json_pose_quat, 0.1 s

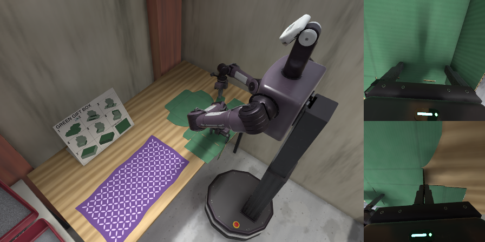R 479 -284 864, -18 21 -96, -2 -98 -21, 2. L 303 -21 795, 0 0 -100, -100 0 0, 110. Base. Camera -83 854 2073, 40 -50 -77, -77 -64 1
{"right": {"position": [0.479, -0.284, 0.864], "rotation": [0.104, -0.990, 0.002, 0.091], "gripper": 0.002}, "left": {"position": [0.303, -0.021, 0.795], "rotation": [0.000, 0.708, -0.706, 0.000], "gripper": 0.110}, "base": [0.000, 0.000, 0.000]}

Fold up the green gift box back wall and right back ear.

{"right": {"position": [0.480, -0.285, 0.864], "rotation": [0.101, -0.991, 0.002, 0.089], "gripper": 0.003}, "left": {"position": [0.302, -0.020, 0.787], "rotation": [0.003, 0.710, -0.704, -0.004]}}
